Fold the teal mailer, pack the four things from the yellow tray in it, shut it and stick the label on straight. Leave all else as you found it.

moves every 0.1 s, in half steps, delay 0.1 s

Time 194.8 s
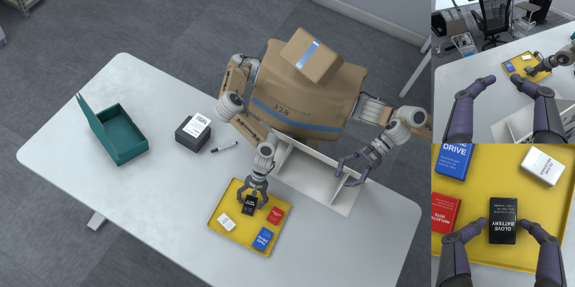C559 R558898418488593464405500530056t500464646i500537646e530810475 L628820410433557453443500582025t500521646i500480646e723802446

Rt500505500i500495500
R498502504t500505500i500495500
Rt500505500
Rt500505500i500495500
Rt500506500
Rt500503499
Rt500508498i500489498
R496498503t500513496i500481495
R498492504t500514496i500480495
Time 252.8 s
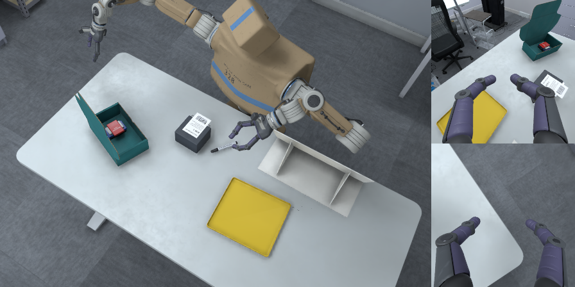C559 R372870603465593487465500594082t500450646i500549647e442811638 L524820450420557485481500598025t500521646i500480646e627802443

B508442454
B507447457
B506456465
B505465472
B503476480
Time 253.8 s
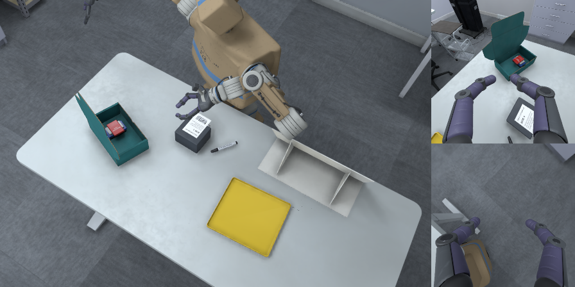C559 R359869652463593493481500598082t500450646i500549647e433811676 L484820476418557498498500600025t500521646i500480646e584802453

hold
hold
hold
R514488467494502499500t500505500i500494500 L492510503514488498500
R524480436488506497500t500511500i500488500 L480524508527476495500
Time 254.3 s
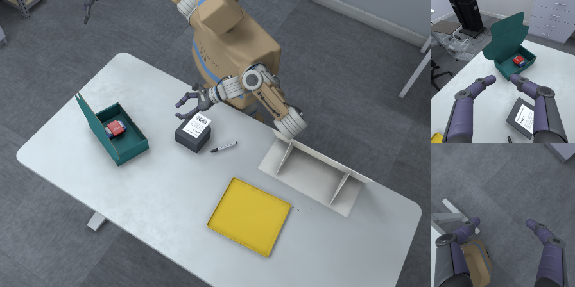C559 R360869650463593491481502598080t500451646i500548646e433811676 L483821477418558498494496600025t500521646i500480646e583802453

R529476421487508496500i500488500 L475528510532470493500
R532474415487508496500t500508500i500488500 L475528510533470491500
R534472410485506495500t500511500i500488500 L477528511532470493500
R534472407483506494500t500511500i500488500e495470473 L477528511532470493500
R534470406483508494500t500512500i500489500e498466472 L477528511532470493500
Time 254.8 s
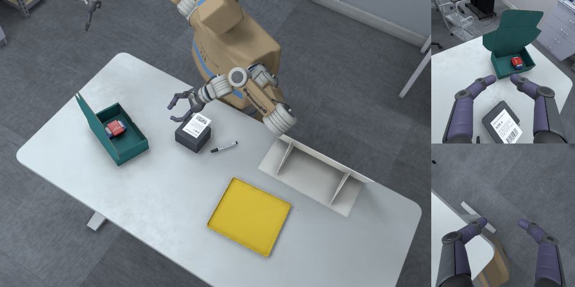C559 R367864629466593483488514598049t500466646i500532647e432808672 L477829479424564494469471591025t500521646i500480646e574798454

R535470408483508494500t500505500i500495500 L475528510532470493500
R537472405483508494500t500505500i500496500 L475528510532470493500
R534472406483506494500t500503499i500495499 L475528510532470493500
R534472406483506494500t500501500i500499500 L477528511532470493500
R534472406483508494500t500505499i500492498 L477528511532470493500
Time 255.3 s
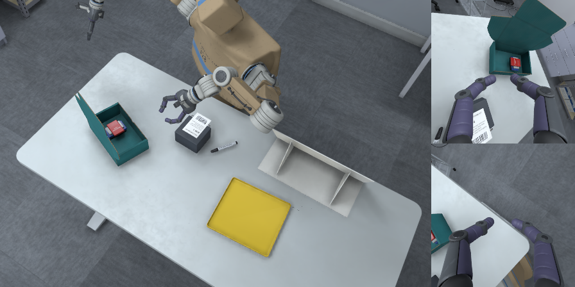C559 R376856601469591471497530595029t500476646i500522646e430801663 L469838482431572494442449563025t500521646i500480646e560796456

R536472406483508494500t500500501i500501500 L475528510534470494500
R534472406482508496500e494480457 L475528510534470494500
R534474407482508496500i500504501 L475526510531470495500
R536470406483508494500 L475526510532470493500
R536472406483508494500 L475528510532470493500
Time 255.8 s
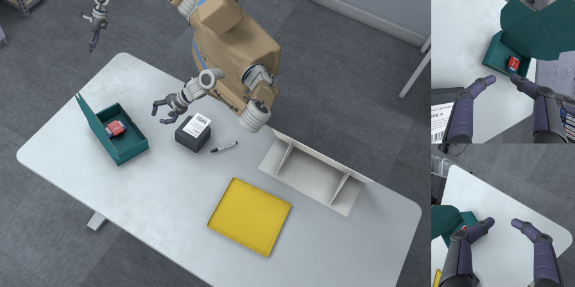C559 R385849575471587460506544590029t500476647i500522646e428796651 L462846485437578499425439527025t500521646i500480646e550798457

R534472406482506496500 L475528510532470493500e469512505
R534472406482506496500 L475528510532470493500
R534472407485508495500 L475526510532470493500
R534472406485508495500 L475528510534470494500
R535474408482508496500 L476528508531470495500
